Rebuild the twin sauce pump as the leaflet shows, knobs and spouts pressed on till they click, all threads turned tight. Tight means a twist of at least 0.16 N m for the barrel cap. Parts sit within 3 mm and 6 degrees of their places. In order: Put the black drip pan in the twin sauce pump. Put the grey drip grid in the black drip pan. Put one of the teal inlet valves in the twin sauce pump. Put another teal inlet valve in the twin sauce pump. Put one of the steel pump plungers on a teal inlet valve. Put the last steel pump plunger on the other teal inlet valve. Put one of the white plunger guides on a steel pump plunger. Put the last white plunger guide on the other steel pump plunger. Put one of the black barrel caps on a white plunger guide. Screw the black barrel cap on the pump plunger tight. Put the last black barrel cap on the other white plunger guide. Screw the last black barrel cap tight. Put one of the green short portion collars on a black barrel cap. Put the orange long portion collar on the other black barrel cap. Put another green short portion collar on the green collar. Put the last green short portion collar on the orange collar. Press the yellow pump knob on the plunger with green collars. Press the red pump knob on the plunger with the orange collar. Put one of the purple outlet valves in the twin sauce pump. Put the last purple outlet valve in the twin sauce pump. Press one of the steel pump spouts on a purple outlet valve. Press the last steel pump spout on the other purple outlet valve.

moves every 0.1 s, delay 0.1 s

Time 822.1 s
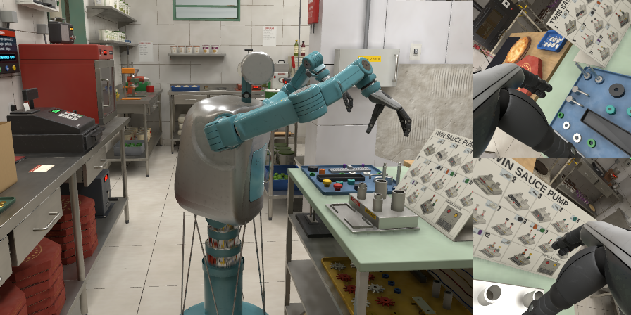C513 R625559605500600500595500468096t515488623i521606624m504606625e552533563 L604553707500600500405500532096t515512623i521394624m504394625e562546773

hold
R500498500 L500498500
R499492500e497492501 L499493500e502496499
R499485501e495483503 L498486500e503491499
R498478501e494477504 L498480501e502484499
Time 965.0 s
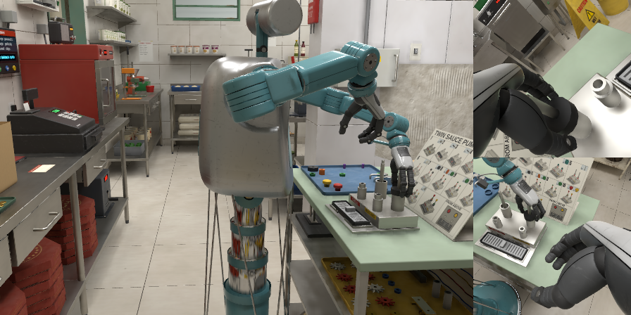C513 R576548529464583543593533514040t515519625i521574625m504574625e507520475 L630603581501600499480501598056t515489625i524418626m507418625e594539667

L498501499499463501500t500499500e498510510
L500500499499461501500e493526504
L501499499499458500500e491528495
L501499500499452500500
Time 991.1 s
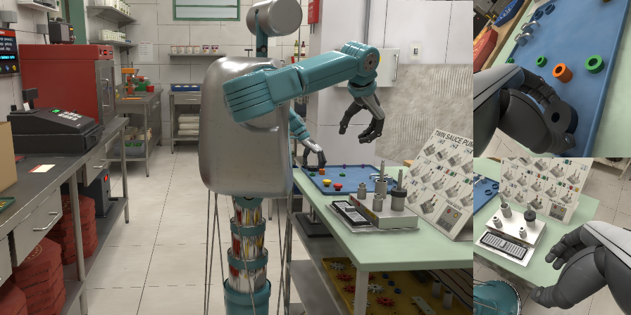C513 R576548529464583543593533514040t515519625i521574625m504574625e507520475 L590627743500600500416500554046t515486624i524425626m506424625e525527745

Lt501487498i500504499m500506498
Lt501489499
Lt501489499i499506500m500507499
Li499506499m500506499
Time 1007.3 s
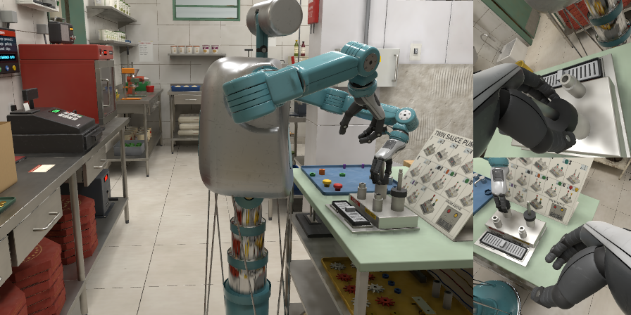C513 R576548529464583543593533514040t515519625i521574625m504574625e507520475 L625602610501600503574497567048t517486624i524423626m507422625e594541667

L500501501500454499500t499504500i500494500m500496500
L499500501499447499500t499503500i500496500
L500499500499448498500e492493548
L500499499499453498500t499500500
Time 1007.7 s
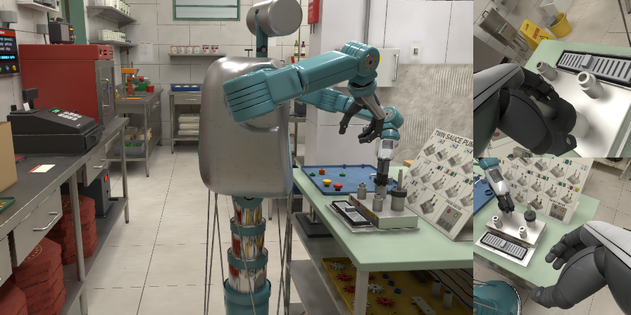C513 R576548529464583543593533514040t515519625i521574625m504574625e507520475 L626602610501600505504495600055t516489624i524418626m507419625e591541689

L499499499498457499500
L498500499498459499500e493504516
L499500499499459499500e489524509
L500500500499457499500
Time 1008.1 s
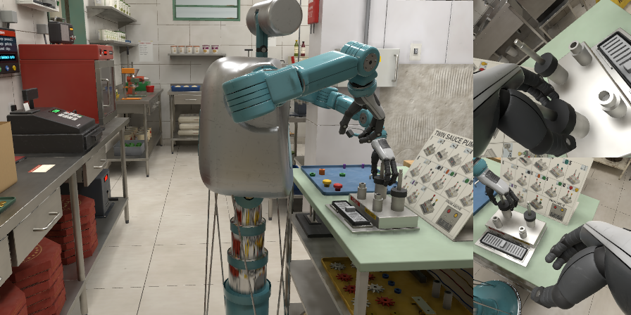C513 R576548529464583543593533514040t515519625i521574625m504574625e507520475 L625602610500600504446497584055t515488624i524418626m507419625e588542696

L501499500499452498500
L501499499499447498500
L501500499500444498500
L501500500500443498500t500499500i500501500m500501500
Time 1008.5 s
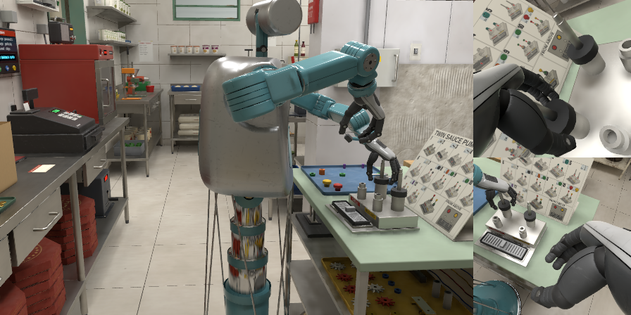C513 R576548529464583543593533514040t515519625i521574625m504574625e507519475 L625602610500600502405499533055t515488624i524418626m507419625e587552689

L501500500500443498500t500495500i500505500m500505500
L500500500501443498500e500514447
L499500500501457499500t500495500i500506500m500505500
L499500500501480500500t500501500i500506500m500505500
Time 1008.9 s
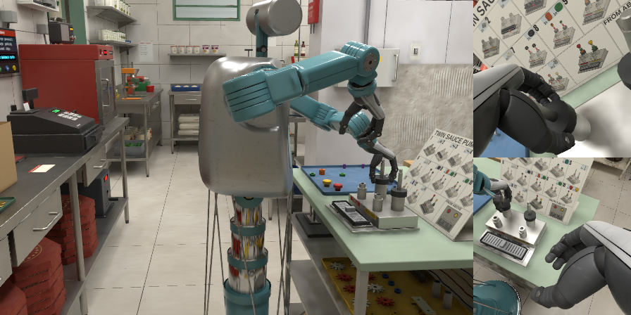C513 R576548529464583543593533514040t515519625i521574625m504574625e507520475 L626602610501600501409501458046t515485624i524424626m507423625e587558670

Li500506500m500501500
Lt500498500i499502500
L499501500501500500500t501493499i499503499m500503499
Lt501489499i499505499m499505499
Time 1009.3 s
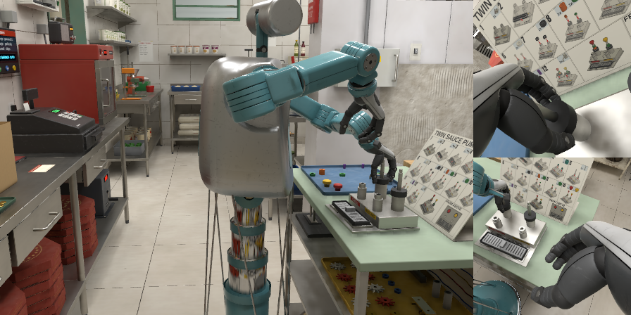C513 R576548529464583543593533514040t515519625i521574625m504574625e507520475 L626602610501600502411502454045t515485624i524426626m507423625e586559669

Lt501489499i499506499
L499501500500513501500t501489499i499508499m500507499
L499501500501533501500
L499500501501546502500e502487543
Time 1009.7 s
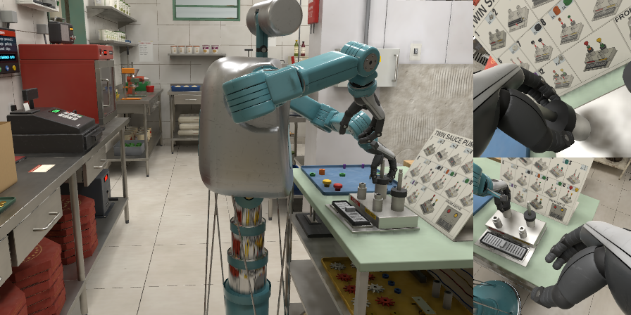C513 R576548529464583543593533514040t515519625i521574625m504574625e507520475 L626602610501600503403501475043t515483624i524426626m506424626e587558674

L499501501500550502500t500490498m500506498
L500501500500551502500
L499501500500551502500e499481537
L499500501500551502500
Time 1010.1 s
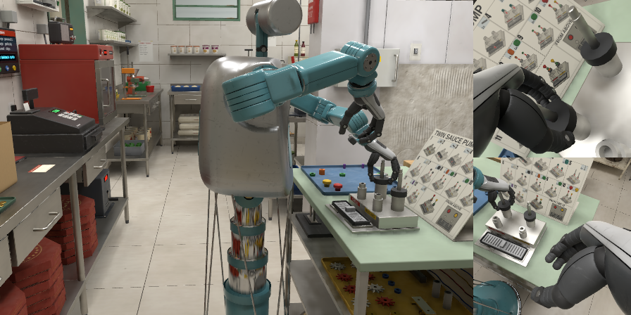C513 R576548529464583543593533514040t515519625i521574625m504574625e507520475 L625602610501600504417499555043t516484624i524426626m506425625e587551691

L499501501500550502500
L500501501500547502500t498489499m500505499e505476509
L500500501500543502500
L501500501500541502500
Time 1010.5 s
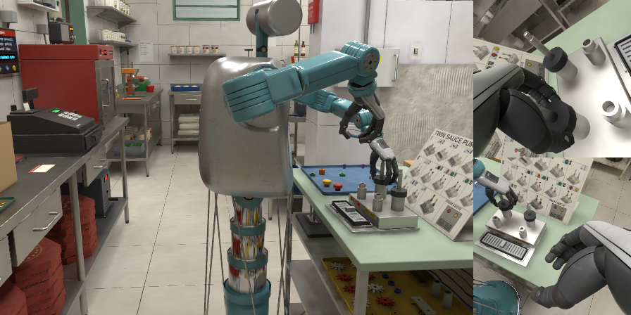C513 R576548529464583543593533514040t515519625i521574625m504574625e507520475 L625602610501600503463497593043t515484624i524426626m506425625e588542696

L502500501500541502500
L502500501500542502500
L502500501501544502500
L502500501501548501500t499490498i499506498
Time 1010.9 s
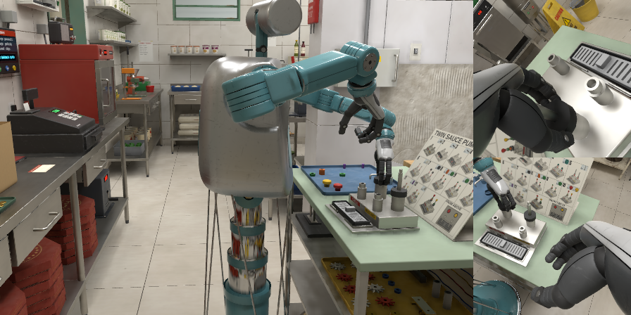C513 R576548529464583543593533514040t515519625i521574625m504574625e507520475 L625602610501600503532497595043t515484625i524426626m506425625e591543687

L502500500501550501500t499495499i500503499m500502499
L502500500501551502500t500501500i500501500m500500501
L501499499501538501500i500500501m500499500
L500500500501518501500t499502500i499499500m500499500
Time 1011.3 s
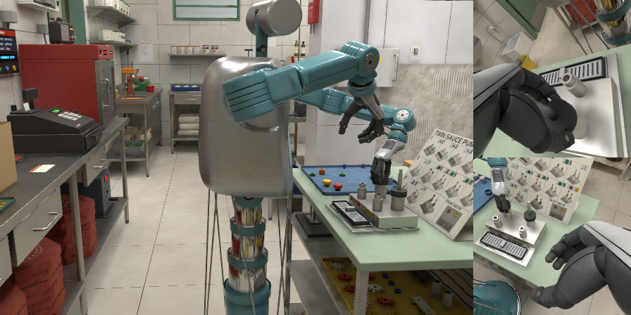C513 R576548529464583543593533514040t515519625i521574625m504574625e507520475 L625602610501600502579498561046t516485624i525424626m506424625e593542664

L500501501501491500500t499502500i499499500m500498500e501499512
L500501501501465499500t499503500i500497500m500497500
L500500501500451498500t500504500i500493499m500496500
L500499500499446498500t500502500i500493499
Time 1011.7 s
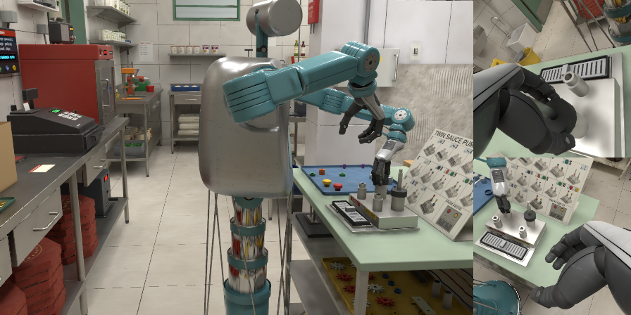C513 R576548529464583543593533514040t515519625i521574625m504574625e507520475 L626603610501600504550496586053t515488624i524420626m506420625e593543678

L499499499499447499500i499497499m500498500e491496549
L499499499498452499500
L499499500498457499500i500502500
L498500499499458499500t500499500e491508517
